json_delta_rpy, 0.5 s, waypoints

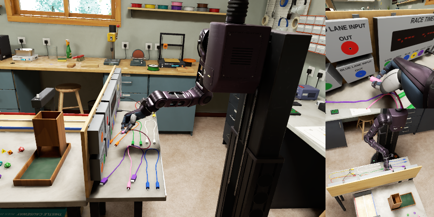R 419 -137 116, 36 54 -77, 74 -66 -11, 2, tips 16 30 104, 13 50 105, 6 38 53, -9 35 47, -18 35 43. Base. Camera 358 810 611, -10 -92 -38, -100 8 6

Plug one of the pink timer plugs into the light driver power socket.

{"arm": {"position": {"x": -0.4, "y": -132.3, "z": 6.7}, "rotation": {"roll": 2.3, "pitch": 2.8, "yaw": -10.8}, "grip": 0.00, "thumb": {"thumb_x": -0.1, "thumb_y": 9.4, "thumb_z": -3.1}, "index": {"index_x": 1.8, "index_y": -9.7, "index_z": -3.2}, "middle": {"middle_x": 0.0, "middle_y": 0.0, "middle_z": -0.1}, "ring": {"ring_x": -0.2, "ring_y": 0.2, "ring_z": -0.2}, "little": {"little_x": 0.6, "little_y": -0.7, "little_z": 0.8}}, "base": {"forward": 0.0, "left": -0.1, "turn_left": 0.0}}
